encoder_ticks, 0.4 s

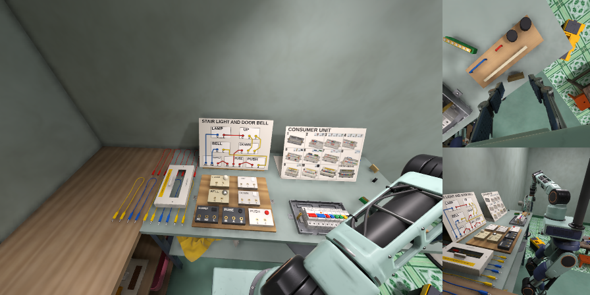R joints 56 64 -30 56 29 67 -59, 259 -620 69, 0 -1 -100, -41 -91 1, 62. Torso joints 351. Base. Camera 5 139 696, 76 4 -65, 5 -100 0
2690,2772,1707,2683,2379,2805,1377,62,351,0,0,2048

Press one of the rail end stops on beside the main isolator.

2693,2784,1713,2686,2380,2789,1369,62,351,0,0,2048
